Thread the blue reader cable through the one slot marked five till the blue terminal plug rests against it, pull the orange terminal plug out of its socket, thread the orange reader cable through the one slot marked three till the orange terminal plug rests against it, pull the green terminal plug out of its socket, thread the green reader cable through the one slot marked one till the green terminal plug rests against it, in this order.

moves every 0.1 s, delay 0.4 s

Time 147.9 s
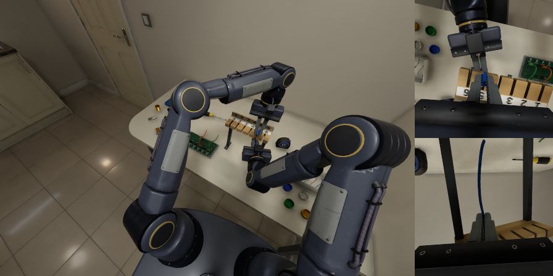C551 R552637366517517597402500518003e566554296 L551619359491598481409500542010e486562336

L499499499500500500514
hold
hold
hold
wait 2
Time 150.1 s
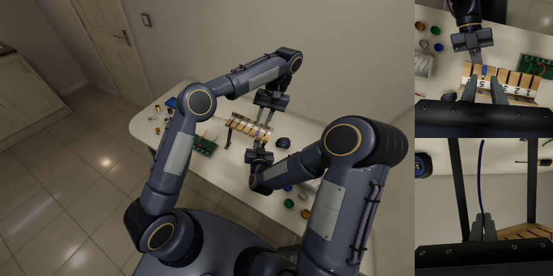C551 R555640364517517597402500517003e568555297 L551608361491598481409500542024e489561333

R500505499
R500499499500500500500
hold
R500500499
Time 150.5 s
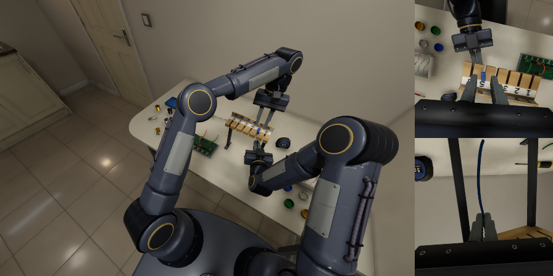C551 R555642364517517597402500517003e568558299 L551608361491598481409500542024e489561333

hold
hold
hold
hold
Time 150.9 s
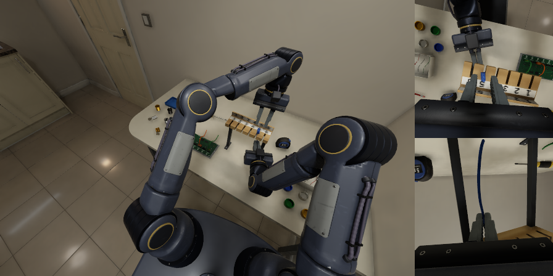C551 R555642364517516597402500517003e568558299 L551608361491598481409500542024e489561333

R500500499499500500510 L493502498
R500500499499500500519 L484506498501501500500
L473511499502501499500
L464516499503502498503
L459519499503502498500
R499499498 L460521501503502499504
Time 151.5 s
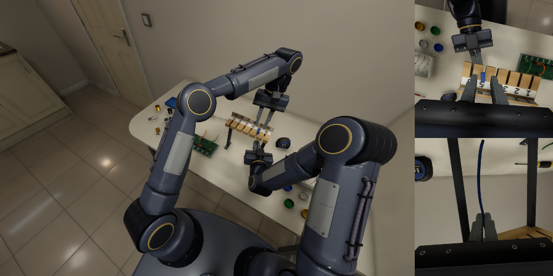C551 R555642364517517597402500517003e568557299 L548610361491598482410499543024e485559334

R499498495 L461524504503502498500
R498497490500500500504 L464524506504501498500
R495494482501500500500 L464526509505501497500
R491491475502501500511 L466528512505502497500e471499498
